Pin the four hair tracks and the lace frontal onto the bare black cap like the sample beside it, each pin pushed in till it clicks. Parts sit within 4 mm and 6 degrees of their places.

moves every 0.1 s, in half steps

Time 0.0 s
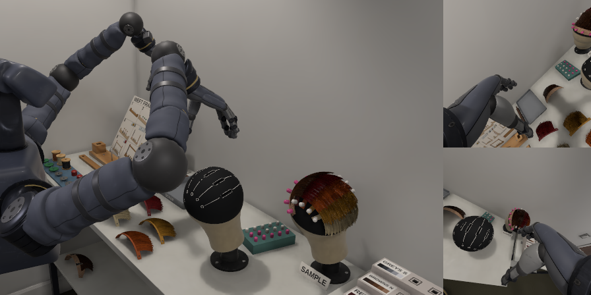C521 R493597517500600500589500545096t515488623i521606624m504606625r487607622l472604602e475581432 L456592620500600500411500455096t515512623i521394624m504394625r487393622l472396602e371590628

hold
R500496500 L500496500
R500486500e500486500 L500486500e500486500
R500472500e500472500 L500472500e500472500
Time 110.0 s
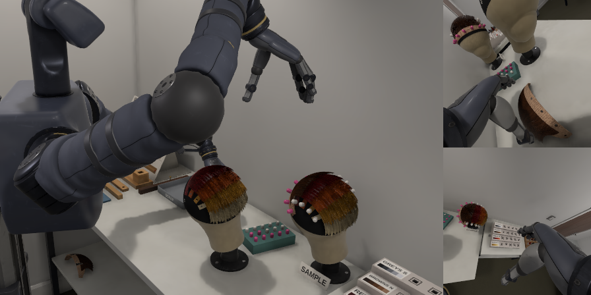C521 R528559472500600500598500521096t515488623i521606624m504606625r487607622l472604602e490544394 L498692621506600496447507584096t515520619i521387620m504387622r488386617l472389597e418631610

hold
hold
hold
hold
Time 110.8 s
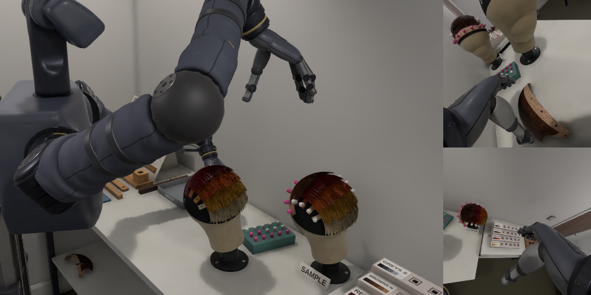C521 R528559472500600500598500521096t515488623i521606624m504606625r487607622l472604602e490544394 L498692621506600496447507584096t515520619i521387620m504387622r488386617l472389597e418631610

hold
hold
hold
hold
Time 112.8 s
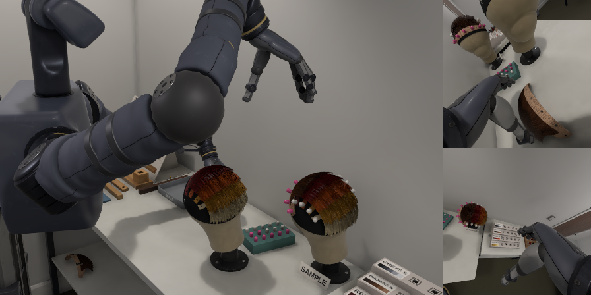C521 R528559472500600500598500521096t515488623i521606624m504606625r487607622l472604602e490544394 L498692621506600496447507584096t515520619i521387620m504387622r488386617l472389597e418631610

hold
L500502500499496502500t500503498i500495496m500495496r500495497l500495496
L501506503501494504500t501510494i500487490m500490492r500490493l499491492
L501510503499490508500t500516488i500484488m500486489r500486489l498488488
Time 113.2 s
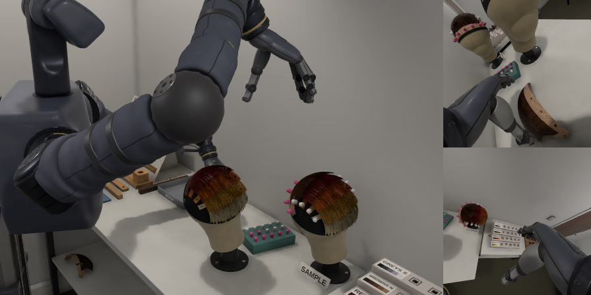C521 R528559472500600500598500521096t515488623i521606624m504606625r487607622l472604602e490544394 L498692621505600495445507583096t515522618i521385618m504384619r487383616l472386595e418631610

L503510503499488510500t498512490i500488491m500489491
L503512503499488510500t499506493m500493494r500493494
L503512503501488509500l499498497
L503512503501488509500
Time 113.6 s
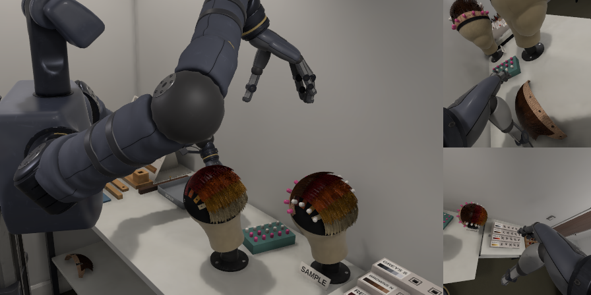C521 R528559472500600500598500521096t515488623i521606624m504606625r487607622l472604602e490544394 L499695622498600495437502578096t515536606i521370607m504370608r487370605l470376585e420632609

L503514503499488508500
L501524503499490508500
L499536502500494506500
L500546500499496502500
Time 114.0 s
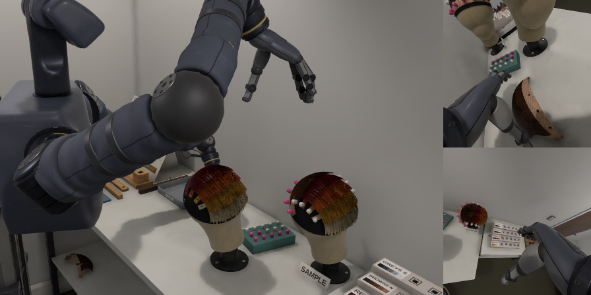C521 R528559472500600500598500521096t515488623i521606624m504606625r487607622l472604602e490544394 L499700623492600494432499573096t515536606i521370607m504370608r487370605l470377586e423633608

L500550500
L500540500
L500524500
L500510500
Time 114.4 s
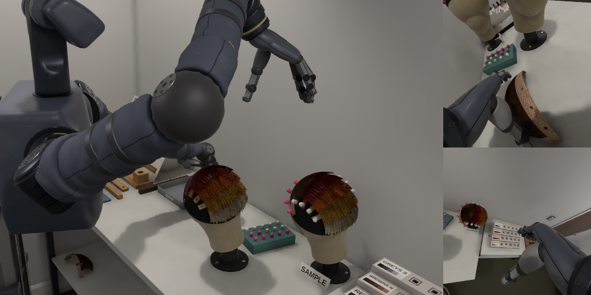C521 R528559472500600500598500521096t515488623i521606624m504606625r487607622l472604602e490544394 L499708623492600494431499572096t515536606i521370607m504370608r487370605l470377586e427636605

hold
L500500500
Lt500497504i500506505m500504504r500504504l502505505
Lt500489510i500514511m500512510r500512510l502512511
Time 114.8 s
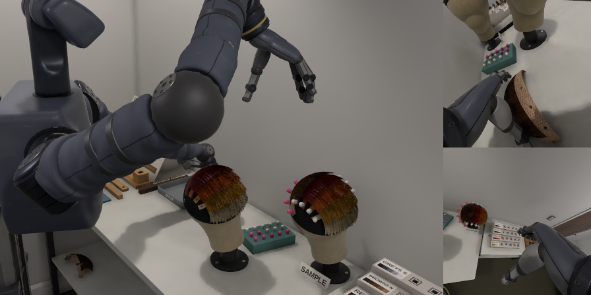C521 R528559472500600500598500521096t515488623i521606624m504606625r487607622l472604602e490544394 L499709623492600494431499572096t515536607i521371608m504371609r487370606l470379588e427636605

Lt500489509i500514510r500513510
Lt500493506i500507505m500512509r500512508
Lt501501499i500502501m500498498r500504502l499497497
Lt501499499i500503501
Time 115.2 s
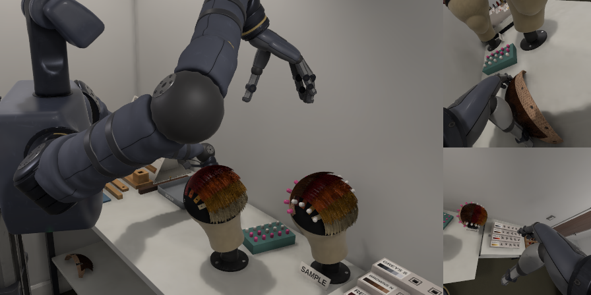C521 R528559472500600500598500521096t515488623i521606624m504606625r487607622l472604602e490544394 L499708623493600494431499572096t515529613i521380616m504381618r487385616l473391599e427636605

hold
Lt500494504i500506503m500503502r500502502l499499499
Lt500494504i500505503m500504502
Lt500496503
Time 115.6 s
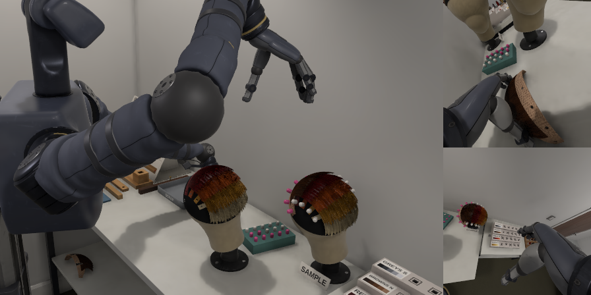C521 R528559472500600500598500521096t515488623i521606624m504606625r487607622l472604602e490544394 L499709623492600494431499572096t515528614i521380616m504380617r488385617l472392599e427636605

L500500500t500495502i500508504m500503502r500503502l500499499
L500498500i499510505m500504502r500502501
Lt499496501
Lt498497501i499512505
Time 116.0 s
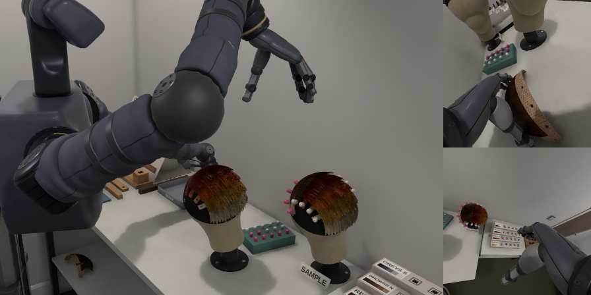C521 R528559472500600500598500521096t515488623i521606624m504606625r487607622l472604602e490544394 L499708623493600494431499572096t516524616i521379616m504381617r488388619l473394601e427636605

L500498500t498496502m501505502
L500496500
hold
L500496500
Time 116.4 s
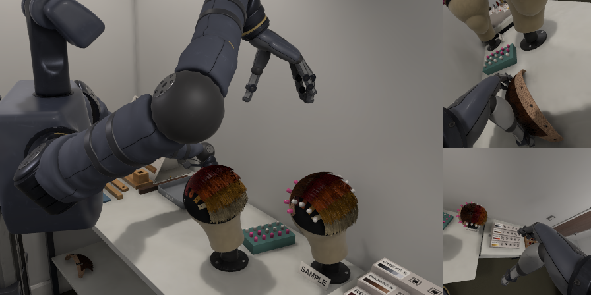C521 R528559472500600500598500521096t515488623i521606624m504606625r487607622l472604602e490544394 L499708623492600494431499572096t516523617i521379616m504381618r488388619l473394601e426636605

L500496500
L500496500
L500494500t498498500m501506502
L500494500
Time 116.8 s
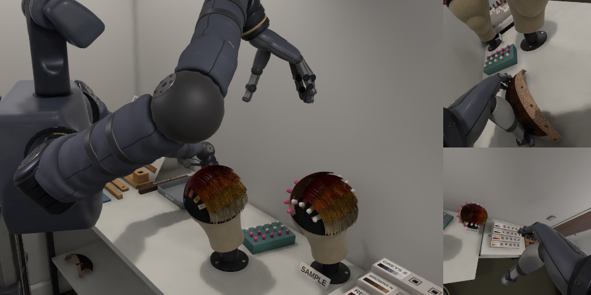C521 R528559472500600500598500521096t515488623i521606624m504606625r487607622l472604602e490544394 L499707623492600494431499572096t516523617i521379615m504381618r488388619l473394601e426635605

L500492500
L501490498i499513506
L501488498
L498488499
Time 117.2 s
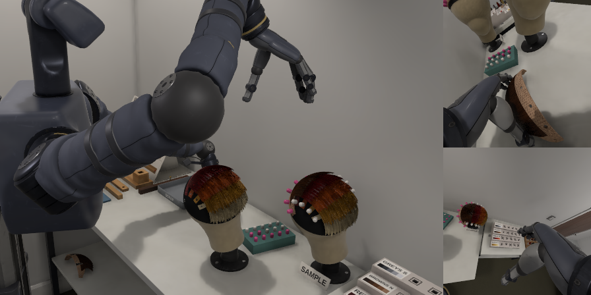C521 R528559472500600500598500521096t515488623i521606624m504606625r487607622l472604602e490544394 L499705623492600494431499572096t515524617i522379616m504382618r488388619l473393601e425635606

L500486500
L500490500
hold
hold
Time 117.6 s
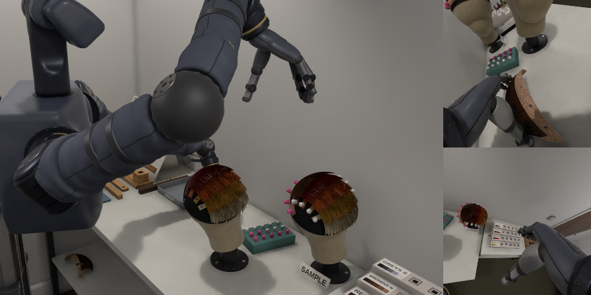C521 R528559472500600500598500521096t515488623i521606624m504606625r487607622l472604602e490544394 L499703623492600494431499572096t515524617i522379616m504382618r488388619l473393601e424634607

hold
Li498514506m501507502
hold
hold
